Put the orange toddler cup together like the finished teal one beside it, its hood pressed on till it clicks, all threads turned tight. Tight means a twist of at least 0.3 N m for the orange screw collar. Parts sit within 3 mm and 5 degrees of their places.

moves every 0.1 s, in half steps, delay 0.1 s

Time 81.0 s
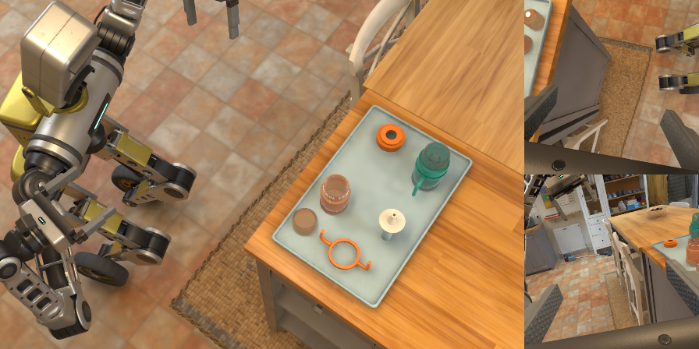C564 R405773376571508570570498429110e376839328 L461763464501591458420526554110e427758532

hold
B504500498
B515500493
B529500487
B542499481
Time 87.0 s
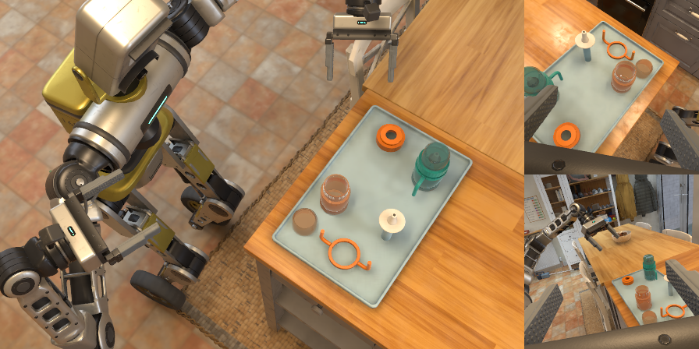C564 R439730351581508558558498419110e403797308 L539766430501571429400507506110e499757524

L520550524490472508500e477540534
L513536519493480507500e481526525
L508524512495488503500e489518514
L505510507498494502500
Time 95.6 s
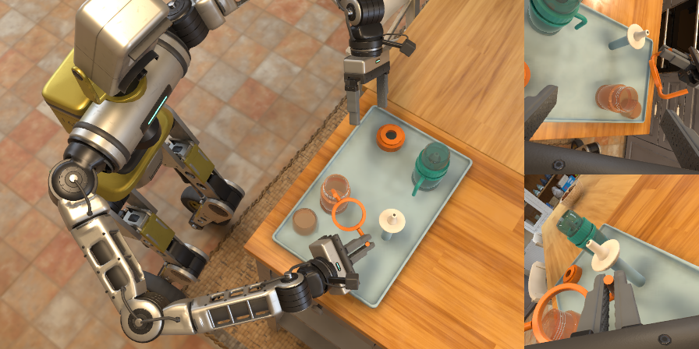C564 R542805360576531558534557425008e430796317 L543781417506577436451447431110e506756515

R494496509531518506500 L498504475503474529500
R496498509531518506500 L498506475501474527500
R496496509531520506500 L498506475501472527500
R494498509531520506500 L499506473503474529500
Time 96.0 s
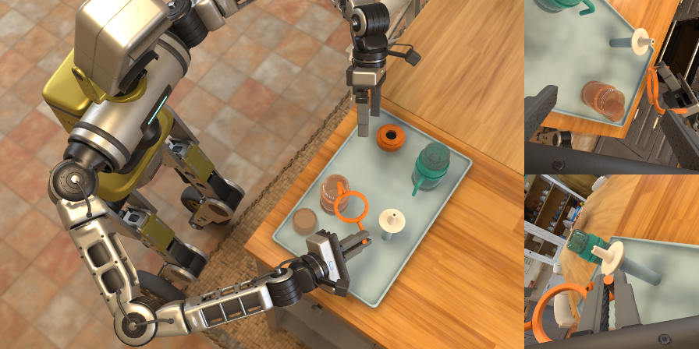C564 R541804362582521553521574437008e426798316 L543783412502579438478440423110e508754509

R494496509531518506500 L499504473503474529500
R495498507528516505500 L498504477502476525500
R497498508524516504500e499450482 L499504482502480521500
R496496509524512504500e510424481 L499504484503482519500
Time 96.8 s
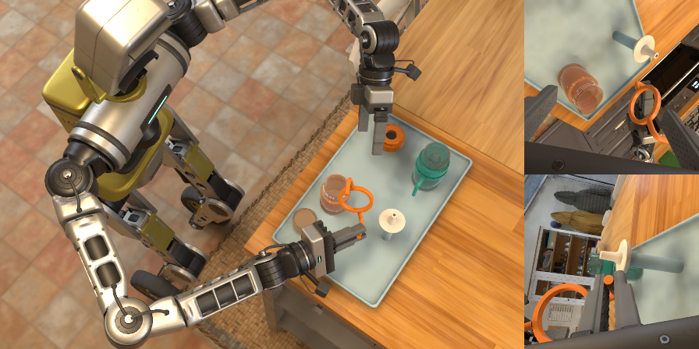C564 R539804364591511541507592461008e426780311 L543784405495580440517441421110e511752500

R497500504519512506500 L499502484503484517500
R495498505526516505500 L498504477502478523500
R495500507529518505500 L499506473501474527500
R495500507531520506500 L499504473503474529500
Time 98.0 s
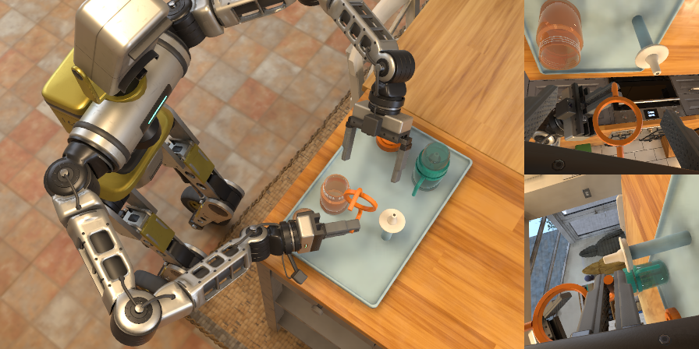C564 R537803367598506519494600503008e430777313 L542787388482576437582477448110e514751484

L500504480502480523500
L499502486501486516500
L499500492501492508500
hold
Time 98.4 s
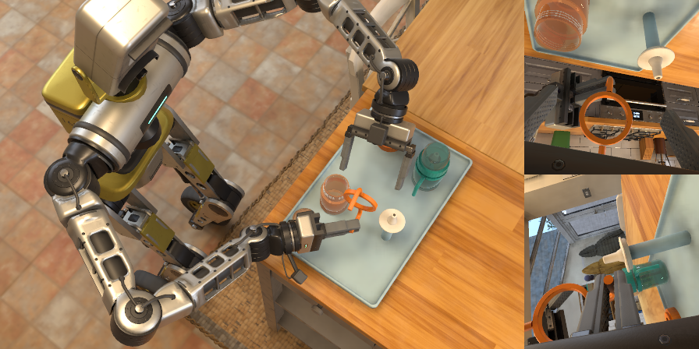C564 R537803367598506519494600502008e430777313 L542787385480574436589486456110e515751481

hold
L500500500500500500500
L498500500500500500480
L494504487
L487506471
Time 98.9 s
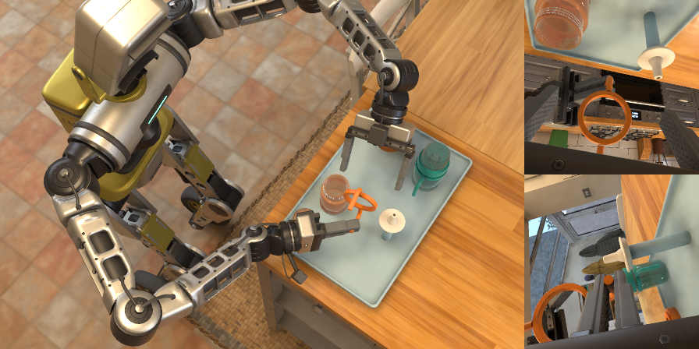C564 R537803367598506519494600502008e430777313 L542787385480574436589486456090e515751481

L479510458500502500500
L477510451
L478510453502502498500
L485508463
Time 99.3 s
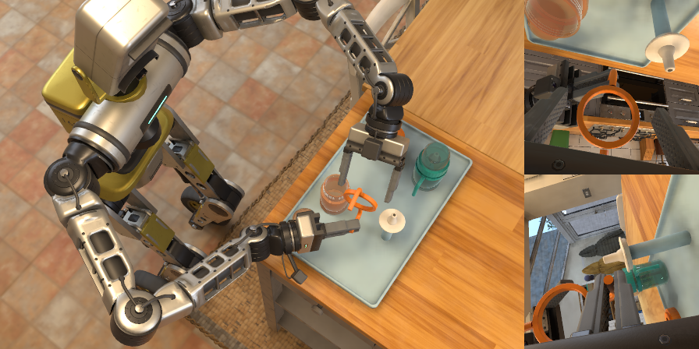C564 R537803367598506519494600502008e430777313 L537789376479575437588486455090e515751473

L491506480500502500500
L497502493
hold
L498498500500500500460
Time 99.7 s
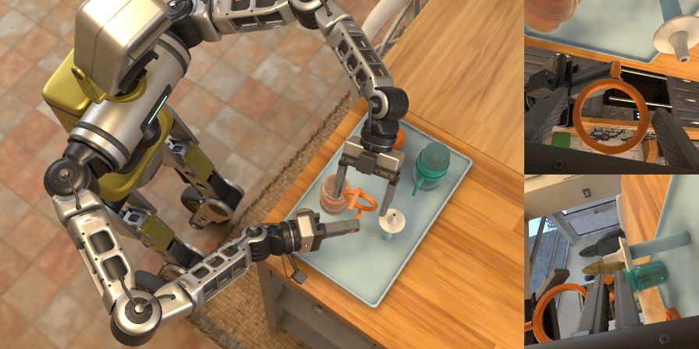C564 R537803367598506519494600502008e430777313 L536790372479575437588486454090e515751471

L500500500500500500460
L500500500500500500460
L502500500500500500490
L500500500500500500490
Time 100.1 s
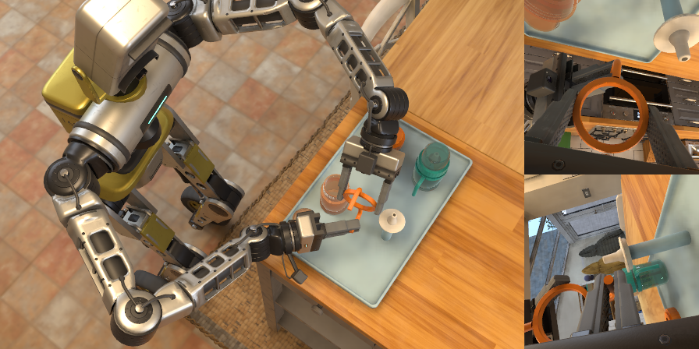C564 R537803367598506519494600502008e430777313 L535790372478575437587486453071e515751471

L500500500500500500490
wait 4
R500500500500500500540
R500500500500500500540
R500500500500500500532
hold
R493500493502500500516
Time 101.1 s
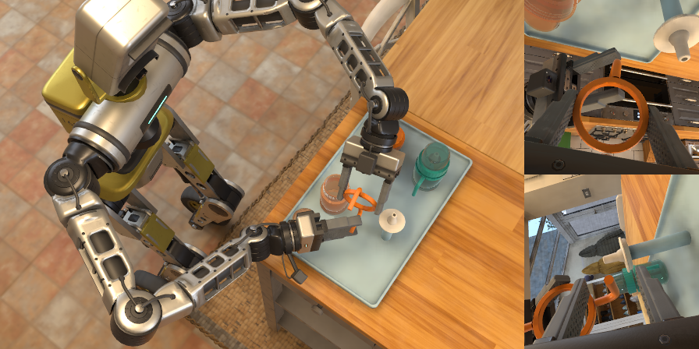C564 R537803367598506519494600502050e430776313 L536790372478575438587486453071e515751471

R480498474e472496485
R466498455498498500500e450494474 L502496509500500498500
R460496444490496498500e438496472 L511488527499502496500
R466494451482492497500e443494477 L517484538498508491500
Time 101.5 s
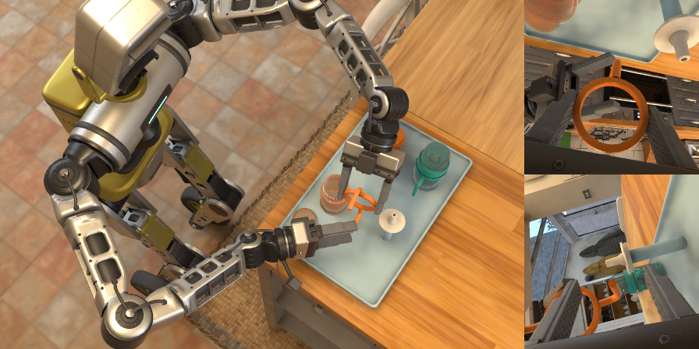C564 R531803360598506520494600502066e421776308 L536790373479575438587486453071e515751473

R491490480474486495500 L509490528493518484500
R513492505468482496500 L499498514492524478500
R523490517466482498500 L497502508492526476500
R523490517466482498500 L495500507491528474500
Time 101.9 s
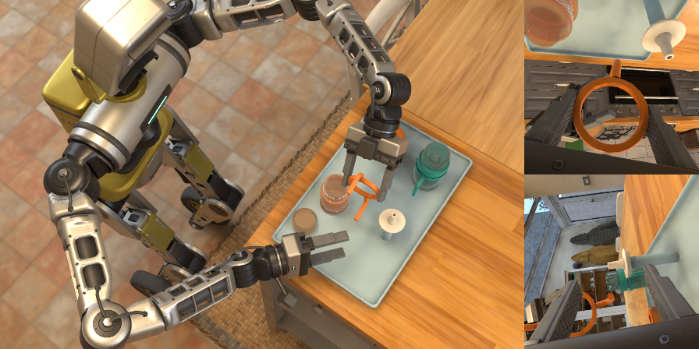C564 R531801357595509530498597478066e419773308 L538788379480575437575470441071e515752477

R523490517466482496500 L493500507491528474500
R522490514466482496500 L495502507490528476500
R522490514468482496500 L495502505490528476500
R522490514468482496500 L495502505490526476500
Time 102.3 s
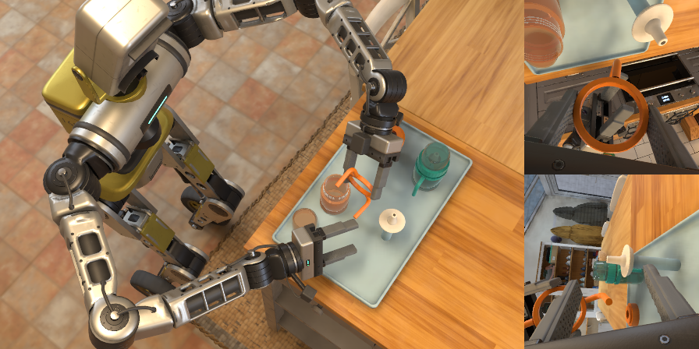C564 R536799361591515540505589454066e423771309 L536788380481574435554453430071e515754480

R522492514466482496500 L495500505491526474500
R522492514466482496500 L493500507491526474500
R522492514466482496500 L495502507490526476500
R522492514466482496500 L495502507490528476500
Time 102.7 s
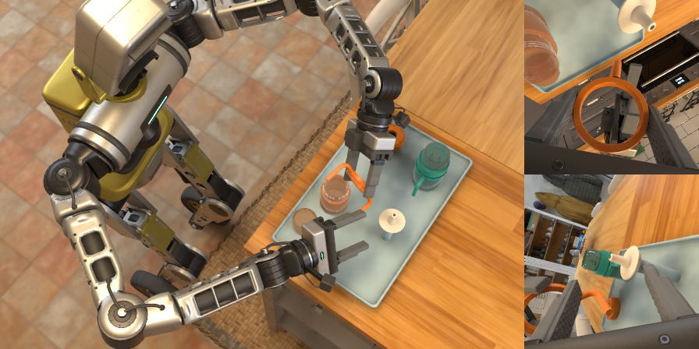C564 R540797363586522546514577437066e428774311 L535788381482573434533441426071e516756484

R522490512466484496500 L493502505491528474500
R520492512468484496500 L493500505491526474500
R520490512468482496500 L495500507490526476500
R522494512466482496500 L495502507492528476500
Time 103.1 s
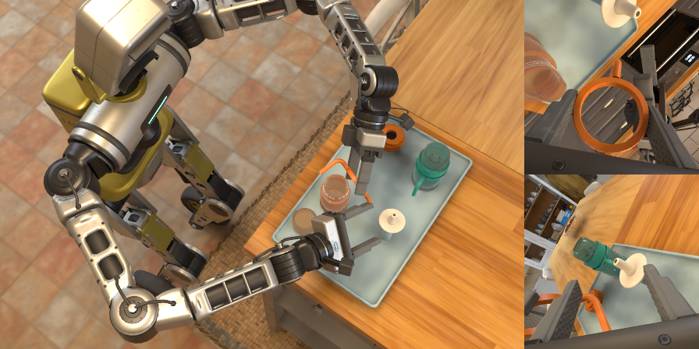C564 R545795366580533551527556421066e433774315 L534788383482571432502431427071e516758486

R522492514466482496500 L495502505492528476500
R522490512466482496500 L493500505490526476500
R520490512466482496500 L493500507491526474500
R520490512466484496500 L495502507491526474500
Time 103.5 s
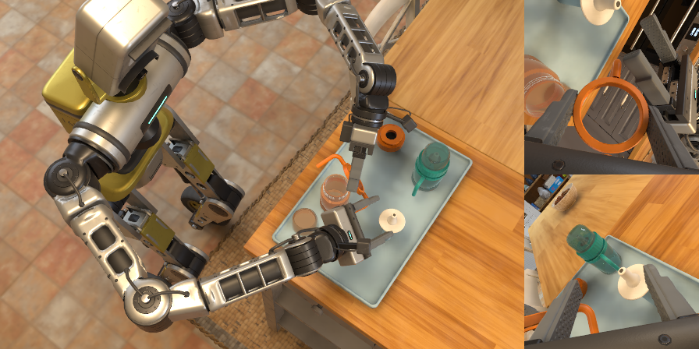C564 R549794369575542551538536415066e440771320 L532789384481570431478429433071e516760488

R523492510468484496500 L493502507490528476500
R523494510468482496500 L495500507490528476500e498502512
R521492510468482496500 L495502507490528476500e498502512
R519492510470486496500 L493502505490526476500e501512506
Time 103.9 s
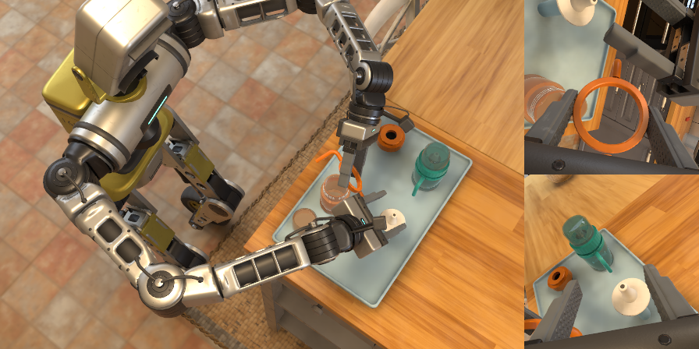C564 R554792371569553549550514415066e447768326 L531789385480569430452431446071e516761490

R515494507476490498500 L493500505491526474500
R509498504484492499500 L493500507491526474500
L493502507491528474500
L493502507490528476500
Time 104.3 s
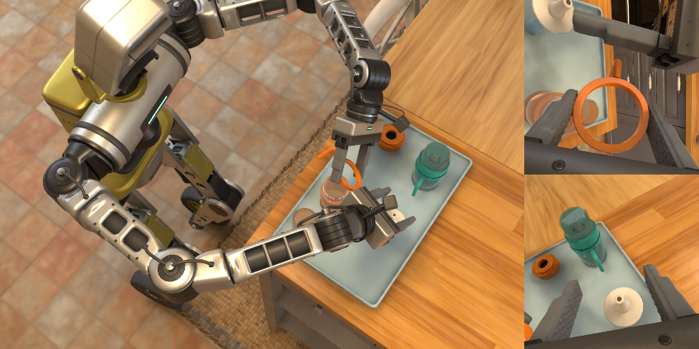C564 R557791372566559546557500418066e451765330 L530789387479568429430439462071e516764492

R500500500 L495500507490526476500
L493502507492526476500
L493502507493528474500
L493502505491528474500
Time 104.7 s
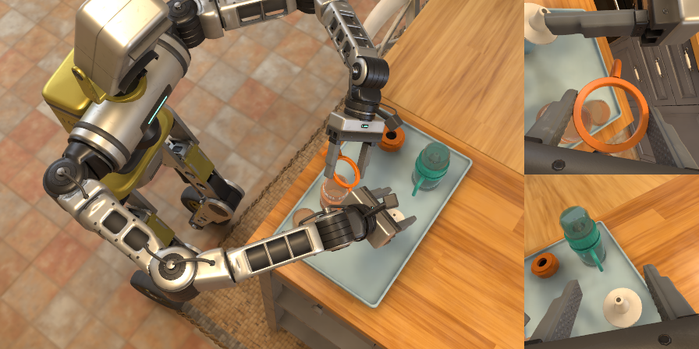C564 R557791372566559546557500418066e450765330 L528789388477567429412454485071e516767493

L495500505490526476500
L495502507490526476500
L493502507490528476500
L493504507491528474500
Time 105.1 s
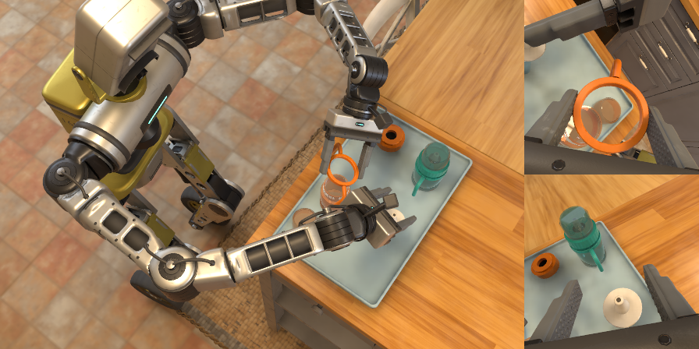C564 R557791372566559546557500418066e450765330 L527790389476566429405469504071e516769495

L493506505491528474500
L495512503490526476500
L497524504492526476500
L500528502492524478500
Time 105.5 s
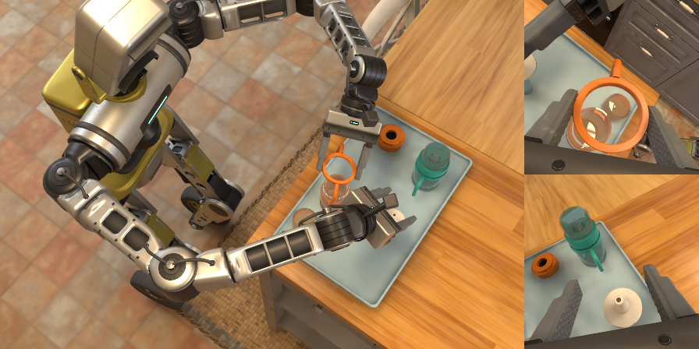C564 R557791372566559546557500418066e450765330 L526793390473566430404490527071e515772495

L500522500493518482500
L500514500496510489500
L500506500499504496500
hold
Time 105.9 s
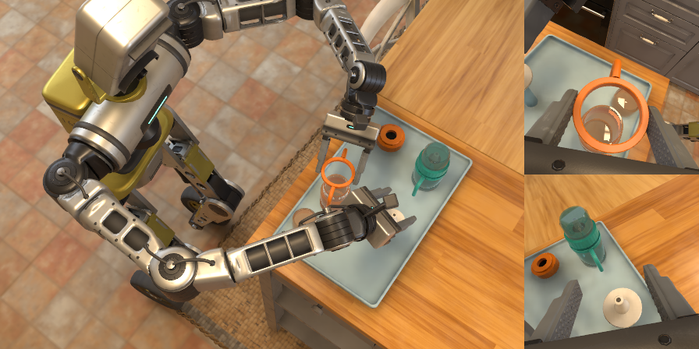C564 R557791372566559546557500418066e450765330 L525796391473566430407500536071e515774495

hold
R500516500500500500470 L500514500507500497500e503488494
R502534500 L500530498515500495500
R502550498 L501544496521500494500
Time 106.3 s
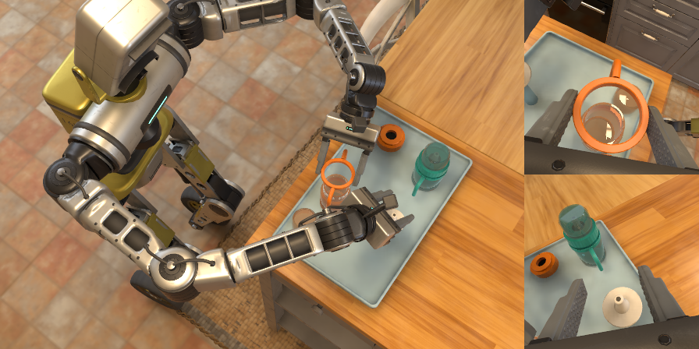C564 R557795372566559546557500418036e451767330 L526799390474570434407500536071e516772494

R500552500 L498550498524500492500
R498548500 L498544500522500492500
R500534500 L498532500516500493500
R500518500 L500522500509500496500
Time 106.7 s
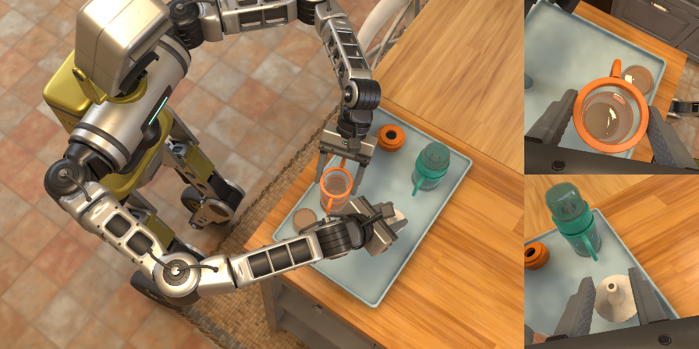C564 R557804372566559546557500418036e450772329 L525808390478581445407500536071e517771489

L500516502
R500500500 L501508504
R500500500498500500464 L504504509498500502500
L503504507489500504500
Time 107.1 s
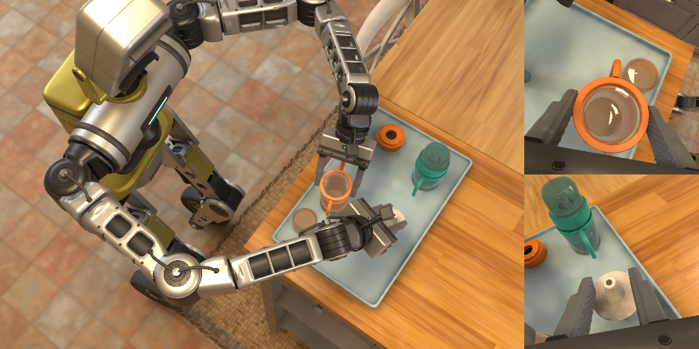C564 R557805372567559546557500418013e450773329 L526811391478581445407500536071e517772489

L502506502478500508500
L500504498474500509500
L500504498476500510500
L498502498484500507500
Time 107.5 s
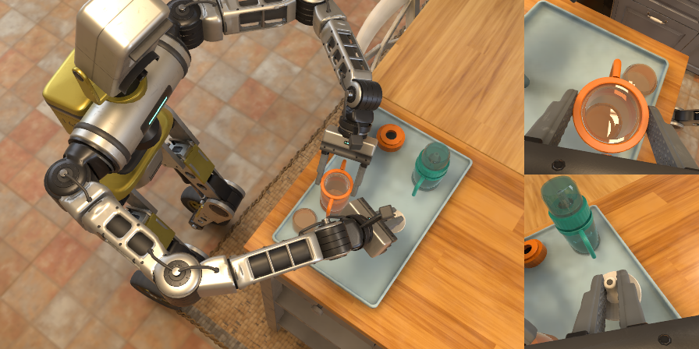C564 R557805372567559545557500418013e450773329 L526812391474570433407500537071e515778495

hold
hold
hold
R500480500 L500512500
R500458500 L500524500
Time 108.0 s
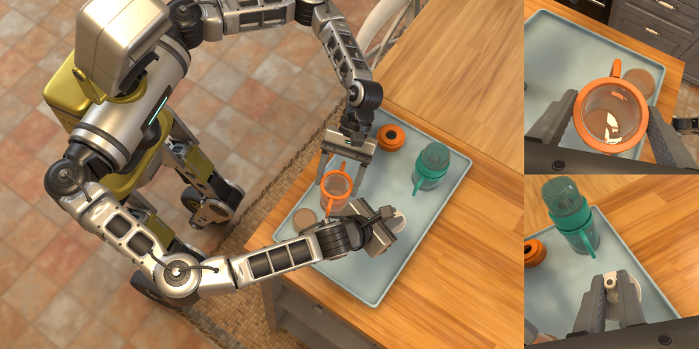C564 R557804372567559546557500418013e450772329 L526812391473568432407499537071e515780496

R500438500 L498530500
R502426500 L500526498
R500422500 L500516498
R500426500 L500506500
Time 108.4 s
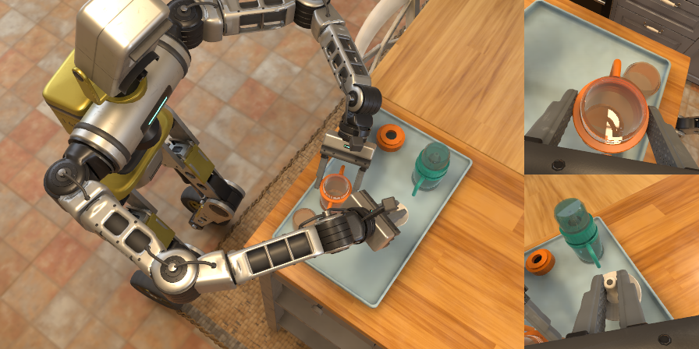C564 R557791372567559545557500418013e451765330 L526817390473567431407499537071e515782495

R500440500
R500458500 L500504502500500500523
R500478500
hold
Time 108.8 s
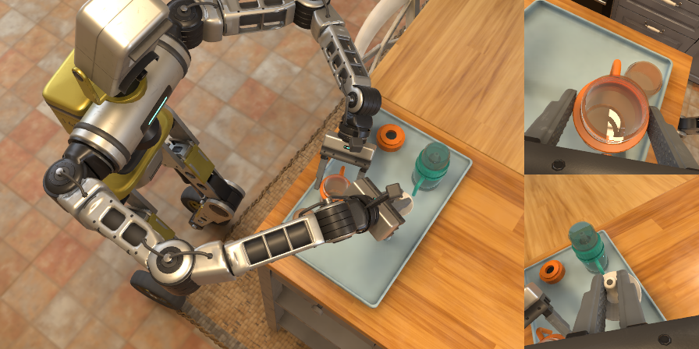C564 R557779372567559545557500418013e451760332 L526818391473567431407500537094e515782496

hold
L500496500
L500474500
L504452503502498500500
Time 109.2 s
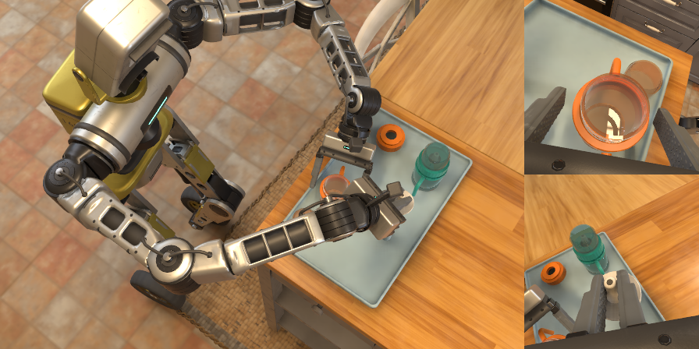C564 R557779372567559545557500418013e451760332 L526816391473567431407500537094e515781496

R500500500 L516458513508486503500
L526476523515474507500
L533490531519468510500
R500500502500502500500 L533496532519466510500
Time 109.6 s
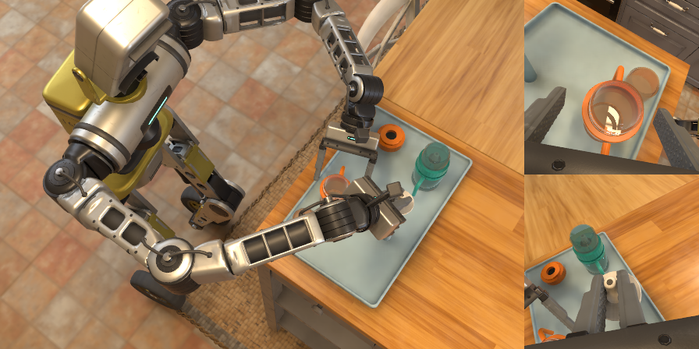C564 R557779372567559545557500418013e451760332 L530809394479572433403494524094e515776498

R495500505500508500500 L535500533517466509500
R486500510500516500500 L535502533517468507500e498476512
R477500516500524500500 L534502535519468508500e496472511
R472500519500530500500 L534504535519466510506
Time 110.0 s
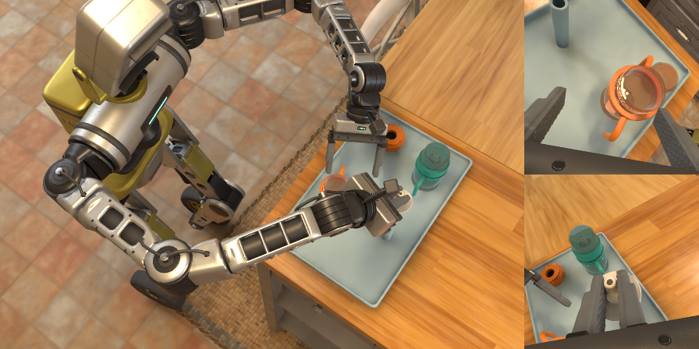C564 R555779374570559540549500413013e448755329 L537809401490579439401486498094e514771501

R469500523500534502500 L534504535519466510500
R469498525500534502500e481426515 L534502535519468508500
R467500524502536500500 L532502534519468508500
R465502522502536500500 L532502534517466507500
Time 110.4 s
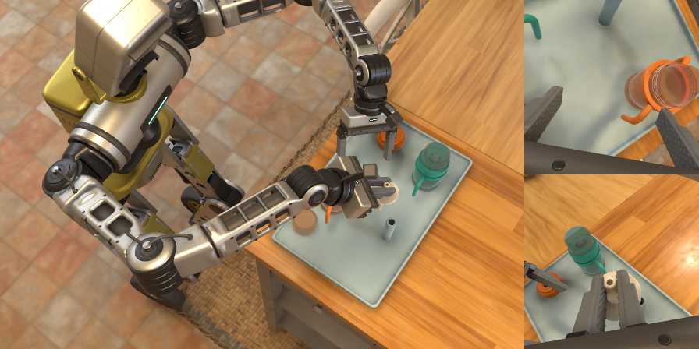C564 R547779380578559519524499403013e443741331 L545810410499587451407482468100e514767501

R465502522502536500500 L532502534517466507500
R467500522500536500500 L532502536519466510500
R467500522500536500500 L532502536519468510500
R465500522502536502500 L532502534519468510500
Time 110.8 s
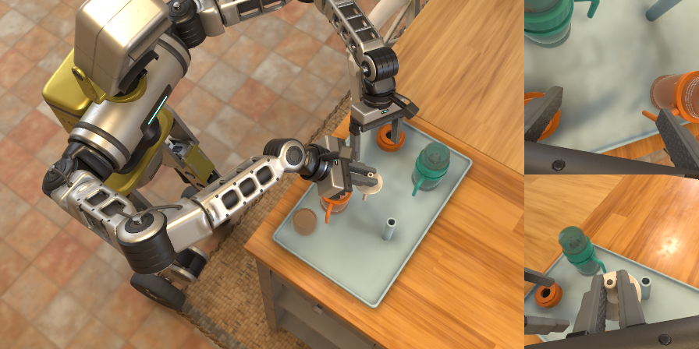C564 R541779384581559500501499400013e443734338 L551811416504592462418482446100e514764500

R465500524502536500500 L532502534519468508500
R465498522500536500500e511470553 L530502536519468508500
R465500522500534500500 L528506536517466507500
R466500520500532500500 L527510531517466507500
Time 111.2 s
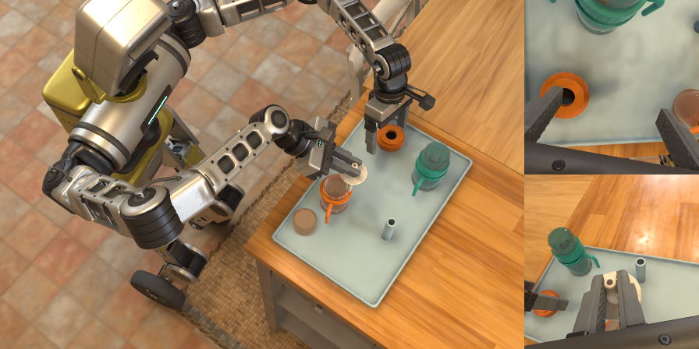C564 R534779388578559480475500403013e446728348 L558811424506597476434485426100e514762496

R472502517500526500500 L524518527519468510500
R482500511500518500500 L520524526519468510500
R491500506 L516532523519468508500
R498500502500502502500 L513532519517470507500
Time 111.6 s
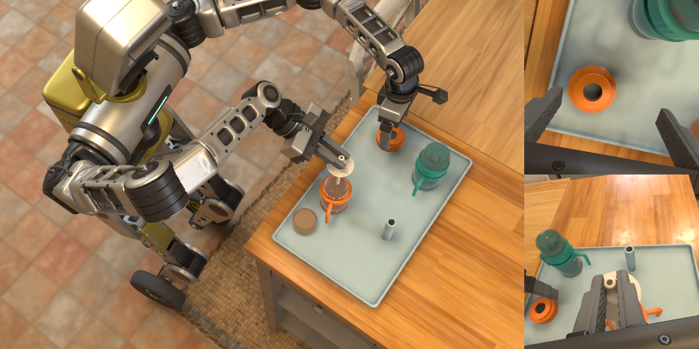C564 R528779392574559467459500409013e447726354 L563815430503599490456493411100e516762491

L510528514513476506500
R500500500500500500500 L506520509509482504500
L503510507506490501500
R500500500
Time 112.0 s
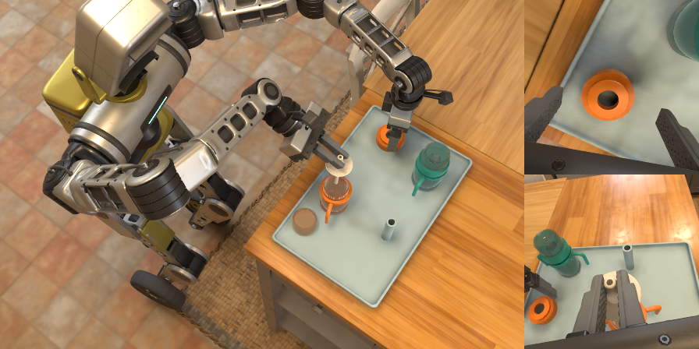C564 R528779392573559466458500409013e447726354 L565821433500600500471500404100e517763487

L500500500
hold
R500504500 L500502500500500500482
R502522500 L493516503
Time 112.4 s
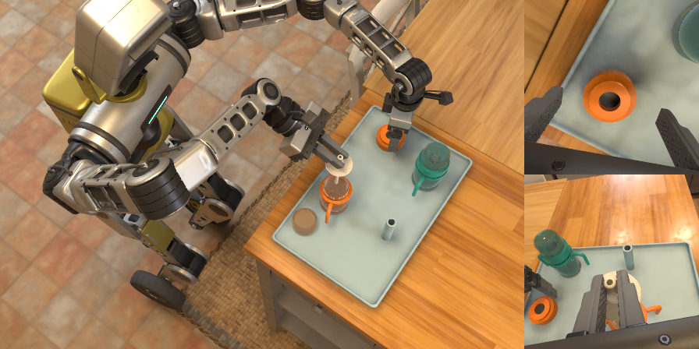C564 R528779392573559466458500409013e447726354 L565821433500600500472500404098e517763487

R502546498 L487530504
R502570498 L489540504
R500586498 L494544501
R500582500e526532511 L498540500
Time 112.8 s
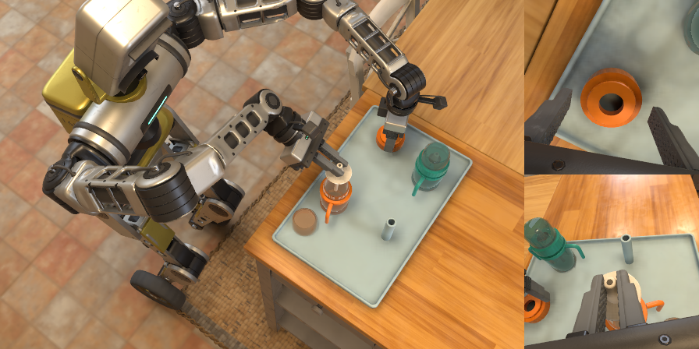C564 R529793391573559466458500409013e452732354 L563829434500600500472500404082e517767489

R500568502e522526512 L500532500
R500546502 L500518500
R498530500
R498514498 L500500500
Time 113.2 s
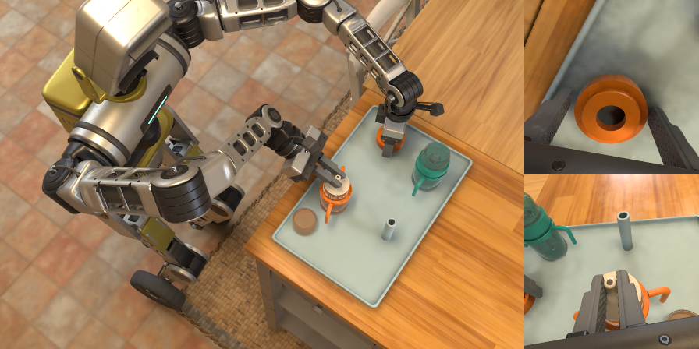C564 R529804392574559466459500409013e456737356 L563833434500600500472500404082e517768488

R500504500
R500502500
L500500500500500500460
L500500500500500500460
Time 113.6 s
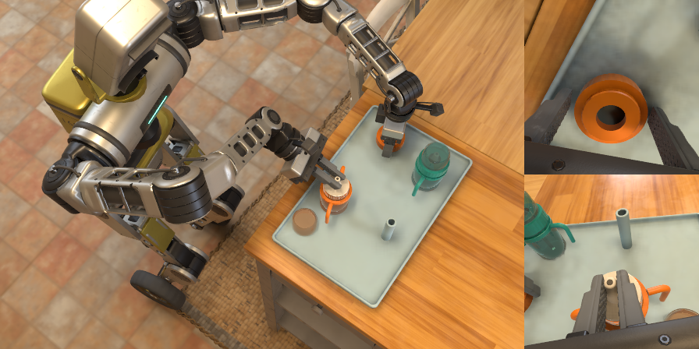C564 R529804392574559466459500409013e456737356 L562833434500600500472500404067e517768489

L500500500500500500460
L500500500500500500490
L500500500500500500490
L500500500500500500490
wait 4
R500502500500500502537 L502478500
R498502502500500500540 L500452500500498500500
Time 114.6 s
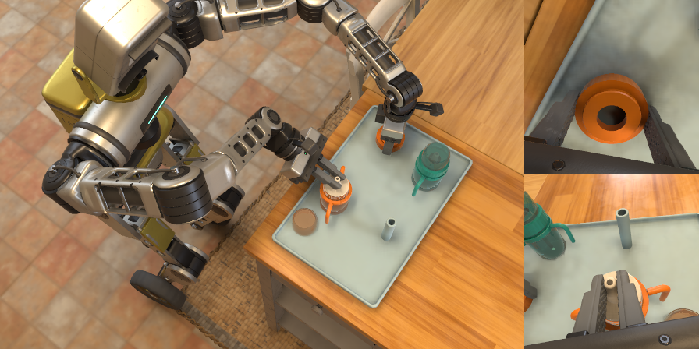C564 R528805392573559466459500409030e456737356 L563831434500600500472500404067e517768489

R482498507500496498540 L495424495500488500500
R465498512499490496527 L490410490500476502500
R459514515496488489500 L488402486500468502500e494452491
R461540513493490482500 L485406483500466500500
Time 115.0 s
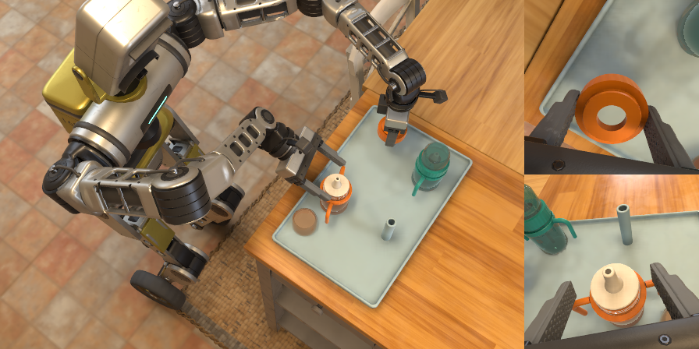C564 R523806394578555470464500407080e455736355 L561813432500600500487499401067e516760488

R476566510491494480500e531538532 L478418476500464500500
R498576502492498478500e538552538 L470434464500464500500
R520562493495500483500 L460452452500464500500
R535538488496500489500 L450470442500466500500
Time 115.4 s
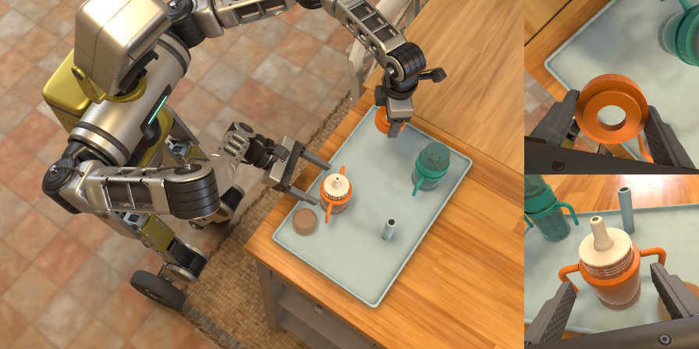C564 R521820394586542469466500406080e462746361 L555798425500600499514499401067e515752484

R539516487 L441484434500464502500
R535504488 L436494427500464502500
R520500491 L433500422500464500500
R507500497500500500460 L431500422500464500500
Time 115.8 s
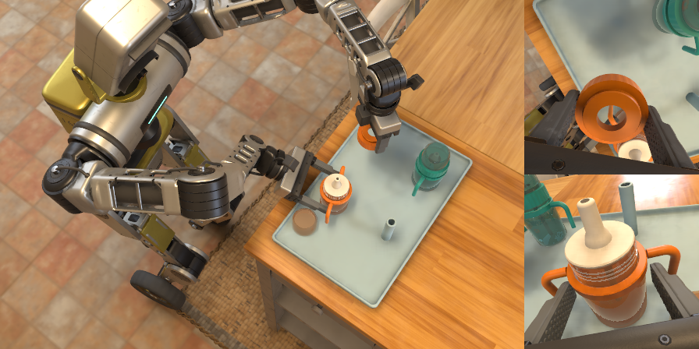C564 R528822392586540469466500406080e463749361 L541796409500600500539500408067e514749476

R500498500500500500460 L434500427500466500500
R500498500500500500460 L441502432500468502500
R500500500500500500490 L453504445500474502500
R500500500500500500490 L467504461500482500500
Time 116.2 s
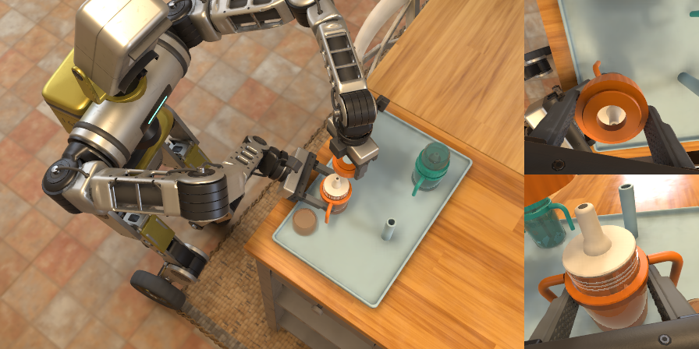C564 R528822392586540469466500406067e463749361 L528797395500600500559500419067e512747465

R500500500500500500490 L483502481500490500500
L495500495
hold
hold
